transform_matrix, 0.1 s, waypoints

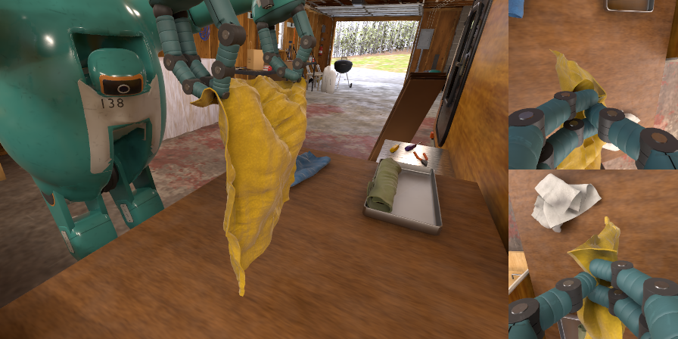R 528 -155 1097, 36 -1 -93, -93 1 -36, 0, tips 0 -6 145, 12 5 147, -12 2 145. L 527 55 1098, 37 -1 -93, 93 -1 37, 0, tips 0 1 145, 12 -4 147, -12 3 145. Base. Camera 725 -394 1138, -47 78 -41, 85 53 3
right matrix: -0.011 -0.931 0.364 0.528 -1.000 0.008 -0.009 -0.155 0.005 -0.364 -0.931 1.097; gripper: 0.000; thumb: 0.000 -0.006 0.145; index: 0.012 0.005 0.147; middle: -0.012 0.002 0.145
left matrix: 0.010 0.929 0.371 0.527 1.000 -0.006 -0.011 0.055 -0.007 0.371 -0.929 1.098; gripper: 0.000; thumb: 0.000 0.001 0.145; index: 0.012 -0.004 0.147; middle: -0.012 0.003 0.145
base: 0.000 0.000 0.000

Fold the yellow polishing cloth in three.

right matrix: -0.010 -0.933 0.360 0.528 -1.000 0.007 -0.009 -0.155 0.006 -0.360 -0.933 1.097; thumb: 0.000 0.022 0.127; index: 0.012 -0.018 0.134; middle: -0.012 -0.018 0.134
left matrix: 0.009 0.928 0.372 0.528 1.000 -0.006 -0.010 0.055 -0.007 0.372 -0.928 1.100; thumb: 0.000 -0.025 0.126; index: 0.012 0.019 0.134; middle: -0.012 0.021 0.133
